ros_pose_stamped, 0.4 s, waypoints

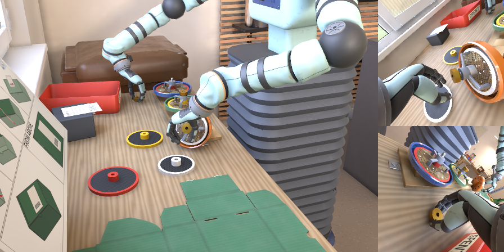R 473 -245 14, 0 0 -100, -55 83 0, 24, tips 13 19 104, 21 56 106, 6 55 105. L 422 234 59, -11 -18 -98, -91 41 3, 23, tips 13 -22 104, 20 -57 105, 6 -57 105. Base. Camera 671 1127 529, -25 -87 -42, -96 29 -2
right_pose: {position: {x: 0.4735, y: -0.2447, z: 0.0144}, orientation: {x: 0.290, y: -0.957, z: -0.002, w: 0.000}}
right_gripper: {position: 0.0238}
right_thumb: {thumb_x: 0.0128, thumb_y: 0.0192, thumb_z: 0.1042}
right_index: {index_x: 0.0208, index_y: 0.0558, index_z: 0.1056}
right_middle: {middle_x: 0.0058, middle_y: 0.0553, middle_z: 0.1054}
left_pose: {position: {x: 0.4225, y: 0.2337, z: 0.0591}, orientation: {x: 0.541, y: -0.834, z: 0.044, w: 0.095}}
left_gripper: {position: 0.0225}
left_thumb: {thumb_x: 0.0125, thumb_y: -0.0220, thumb_z: 0.1045}
left_index: {index_x: 0.0198, index_y: -0.0572, index_z: 0.1052}
left_middle: {middle_x: 0.0056, middle_y: -0.0570, middle_z: 0.1054}
base: {forward: 0.0000, left: 0.0000, turn_left: 0.000}

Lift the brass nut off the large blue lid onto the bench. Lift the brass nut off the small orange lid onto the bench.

right_pose: {position: {x: 0.4735, y: -0.2447, z: 0.0137}, orientation: {x: 0.290, y: -0.957, z: -0.002, w: 0.000}}
right_gripper: {position: 0.0327}
right_thumb: {thumb_x: 0.0127, thumb_y: 0.0138, thumb_z: 0.1043}
right_index: {index_x: 0.0209, index_y: 0.0619, index_z: 0.1056}
right_middle: {middle_x: 0.0063, middle_y: 0.0613, middle_z: 0.1055}
left_pose: {position: {x: 0.4246, y: 0.2374, z: 0.0695}, orientation: {x: 0.534, y: -0.809, z: 0.102, w: 0.225}}
left_gripper: {position: 0.0461}
left_thumb: {thumb_x: 0.0125, thumb_y: -0.0098, thumb_z: 0.1044}
left_index: {index_x: 0.0198, index_y: -0.0689, index_z: 0.1051}
left_middle: {middle_x: 0.0056, middle_y: -0.0686, middle_z: 0.1054}
